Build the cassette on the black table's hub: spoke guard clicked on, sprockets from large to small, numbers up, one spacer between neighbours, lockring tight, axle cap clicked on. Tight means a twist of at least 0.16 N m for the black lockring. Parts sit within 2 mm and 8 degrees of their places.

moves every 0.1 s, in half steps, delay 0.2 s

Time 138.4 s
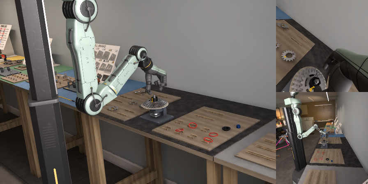C516 R513629699500600501572500569038t520517638i520595639m508552589r487549579e437615626

hold
R511494488t501503494i501497494
R524490472t501505492i502495492
R544494451t501505492i501495493
R560502430t501504496i501497497
R568512421t500504500i500496499m500500499r500500499
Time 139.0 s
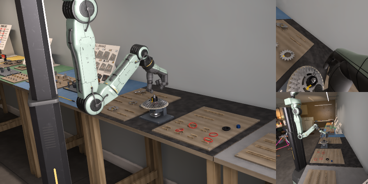C516 R515628696499600501572500569032t521520633i521591633m508552589r487549579e438615627

R571520420t500499500i500499500m500500501r500500501
R573526417t500499501i500499500r500500501
R573530417t501506498i501493498m500500498r500500498
R572534415t500500499i500501500m500501500r500499500
R572534415t500500499r500500501
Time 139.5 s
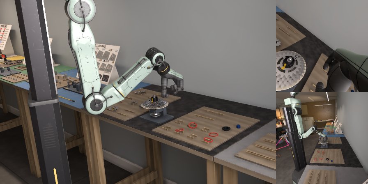C516 R534632675499600501572500570027t521523630i522587630m508552590r487549580e443615629

R573534417
R573534417
R573534417
R569532420
R563528427497500497500
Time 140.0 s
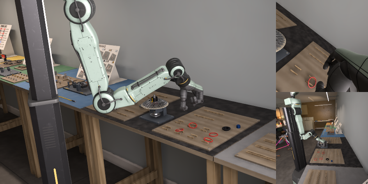C516 R554641651499600501572500570026t522525629i522588630m508553590r487549580e456614628

R556526436
R543522449
R535516460
R525510474
R516506484
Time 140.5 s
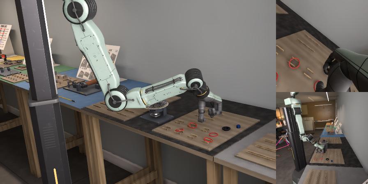C516 R570649632499600501572500570026t522525629i522588630m508553590r487549580e470610622

R507504491
hold
hold
hold
R501514502500508500500
